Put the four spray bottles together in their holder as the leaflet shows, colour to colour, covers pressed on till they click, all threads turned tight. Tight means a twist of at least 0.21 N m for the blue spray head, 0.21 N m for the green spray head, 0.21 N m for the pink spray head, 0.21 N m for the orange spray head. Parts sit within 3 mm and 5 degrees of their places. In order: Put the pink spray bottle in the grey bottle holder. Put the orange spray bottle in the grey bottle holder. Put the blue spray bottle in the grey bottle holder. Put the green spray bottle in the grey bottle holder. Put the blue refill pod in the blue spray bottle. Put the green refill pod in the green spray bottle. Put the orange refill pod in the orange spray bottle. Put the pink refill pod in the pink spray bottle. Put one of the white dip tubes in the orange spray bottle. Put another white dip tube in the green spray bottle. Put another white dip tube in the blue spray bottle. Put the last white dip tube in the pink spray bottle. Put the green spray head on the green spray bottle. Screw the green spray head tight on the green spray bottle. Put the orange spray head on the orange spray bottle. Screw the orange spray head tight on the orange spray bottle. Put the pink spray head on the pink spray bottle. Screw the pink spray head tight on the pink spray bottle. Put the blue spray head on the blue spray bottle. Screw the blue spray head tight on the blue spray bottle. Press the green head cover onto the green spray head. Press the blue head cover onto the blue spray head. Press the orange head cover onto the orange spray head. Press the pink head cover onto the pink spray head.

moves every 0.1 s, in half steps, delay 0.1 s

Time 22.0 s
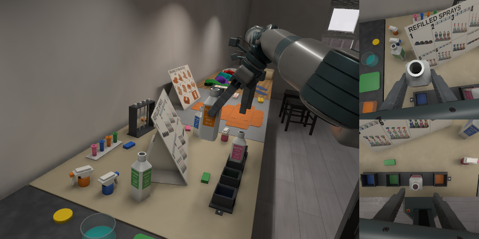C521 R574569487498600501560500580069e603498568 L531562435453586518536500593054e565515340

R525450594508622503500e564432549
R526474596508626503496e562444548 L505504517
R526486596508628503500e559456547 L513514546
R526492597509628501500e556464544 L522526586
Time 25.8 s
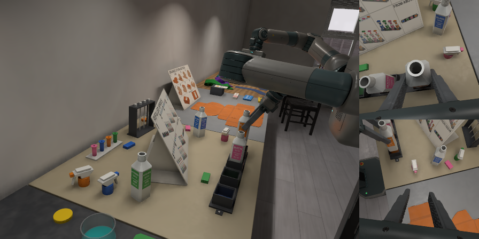C521 R595564587476594475427500569047e694505621 L584602511453586518536500593054e549526449

hold
hold
R502496495
hold
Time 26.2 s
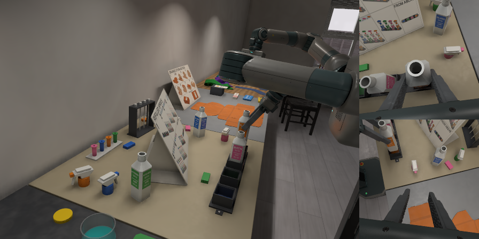C521 R594564586476594475427500569047e694505620 L584602511453586518536500593054e549526449

hold
L503500497
L503508497
R501498497 L506518498
L504532498
L504542498
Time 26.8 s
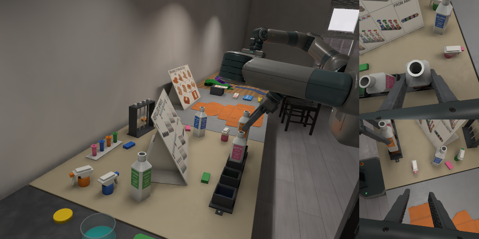C521 R595564586476594475427500569047e694505620 L584603511453586518536500593054e549528449

L501550497
L501552497
L501548497
L503542497
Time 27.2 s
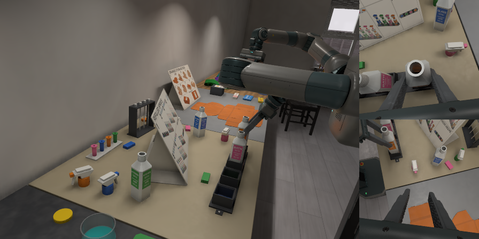C521 R594564586476594475427500569047e694505620 L584611511453586518536500593054e549534450

L501528497
hold
L501506497
hold
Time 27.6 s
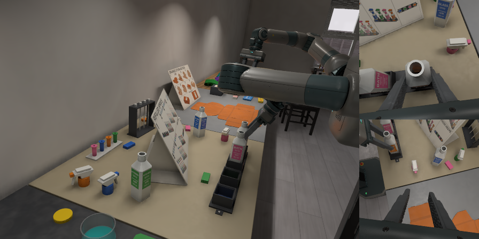C521 R594564586476594475427500569047e694505620 L584616511453586518536500593054e550537450

hold
L503500497500500500518
hold
hold
L501498497
